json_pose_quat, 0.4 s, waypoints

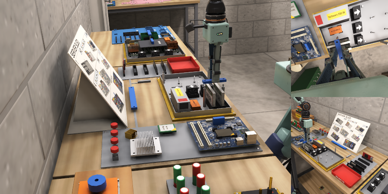R 321 -87 115, -1 0 -100, 0 -100 0, 17. Base. Camera 643 953 511, -7 -91 -40, -99 10 -6
{"arm": {"position": [0.321, -0.087, 0.115], "rotation": [0.001, -1.000, 0.001, 0.003], "gripper": 0.017}, "base": [0.000, 0.000, 0.000]}

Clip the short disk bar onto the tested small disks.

{"arm": {"position": [0.322, -0.086, 0.107], "gripper": 0.010}}
